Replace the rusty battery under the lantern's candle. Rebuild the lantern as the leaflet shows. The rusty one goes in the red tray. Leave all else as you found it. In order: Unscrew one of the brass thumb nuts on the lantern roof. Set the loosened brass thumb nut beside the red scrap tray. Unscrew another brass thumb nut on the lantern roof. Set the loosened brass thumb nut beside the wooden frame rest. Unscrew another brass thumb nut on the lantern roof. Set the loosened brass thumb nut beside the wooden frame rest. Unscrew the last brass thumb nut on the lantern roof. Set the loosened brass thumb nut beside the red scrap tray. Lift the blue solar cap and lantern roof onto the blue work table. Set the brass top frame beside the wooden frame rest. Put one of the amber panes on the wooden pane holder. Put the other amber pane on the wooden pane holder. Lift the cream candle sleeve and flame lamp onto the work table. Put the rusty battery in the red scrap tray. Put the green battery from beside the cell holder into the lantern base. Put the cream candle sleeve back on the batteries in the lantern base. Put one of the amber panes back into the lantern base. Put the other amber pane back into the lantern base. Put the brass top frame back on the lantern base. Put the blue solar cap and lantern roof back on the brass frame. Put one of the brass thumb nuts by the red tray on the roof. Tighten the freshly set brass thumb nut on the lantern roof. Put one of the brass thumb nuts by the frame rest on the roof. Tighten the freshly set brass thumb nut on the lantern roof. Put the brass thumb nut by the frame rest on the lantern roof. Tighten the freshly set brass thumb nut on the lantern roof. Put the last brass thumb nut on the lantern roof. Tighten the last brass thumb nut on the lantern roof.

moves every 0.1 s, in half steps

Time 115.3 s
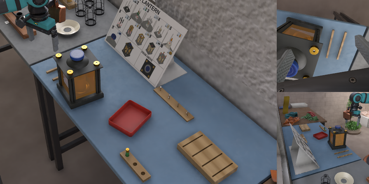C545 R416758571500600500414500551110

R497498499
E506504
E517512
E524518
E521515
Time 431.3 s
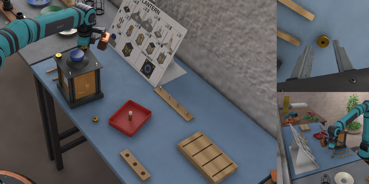C545 R451816624500600500515500599036

R498540498
R498540498
R498526500
hold
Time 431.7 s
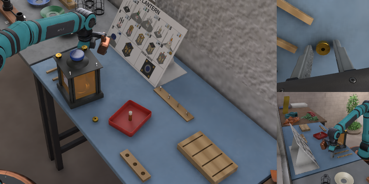C545 R451822624500600500515500599036

hold
hold
R500498498500500500464
hold
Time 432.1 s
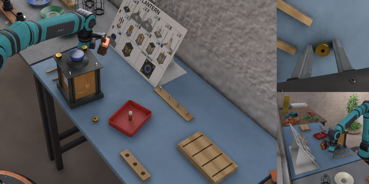C545 R451823624500600500515500599035

hold
hold
R498494498
R498480498
R497458496500498500500
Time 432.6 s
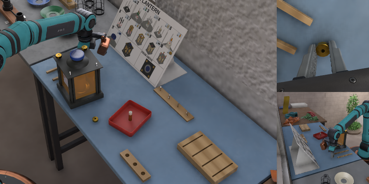C545 R451822624500600500515500599022

R499424492500490500500
R498394484500480500500
R496368472500462500500
R496356460500446500500
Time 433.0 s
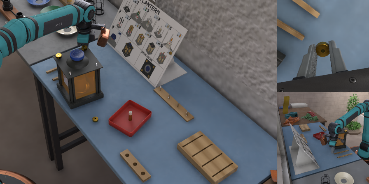C545 R450808622500600500505500600022

R493350448500430500500
R494350440500420500500
R491354430500406500500
R491362423500396500500
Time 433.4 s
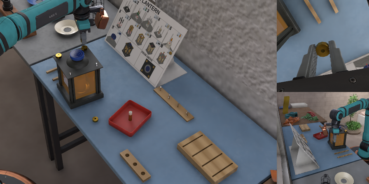C545 R450783613501600500462500593022

R489384416499384502500
R490410412499382502500
R490440420499390502500
R492460429500402500500
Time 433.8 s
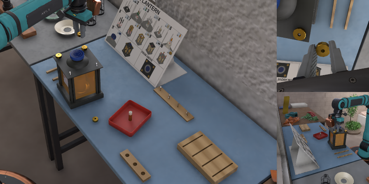C545 R448767599500600500413500550022

R492472431500404500500
R491476424500398500500
R490478414500386500500
R488480407500376500500
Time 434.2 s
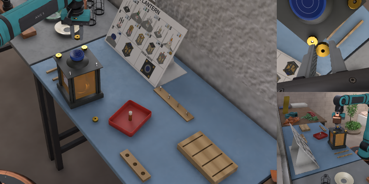C545 R447763587500600500400500494022

R488486405500370500500
R489490403498370500500
R490494403498370499500
R490496404498372499500
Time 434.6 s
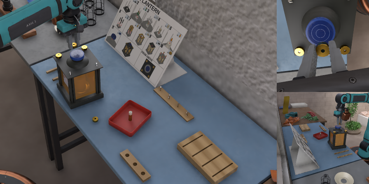C545 R445761571500600500431500428022

R488498409500378500500
R491500416500388500500
R491512428500404500500
R494528440500420498500
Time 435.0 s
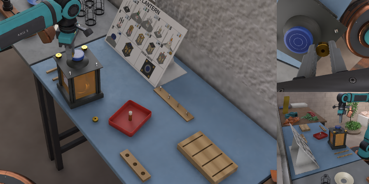C545 R444761557500600501490501400022

R494542454498440498500
R494546468498458498500
R496536479498476500500
R498522489500488500500
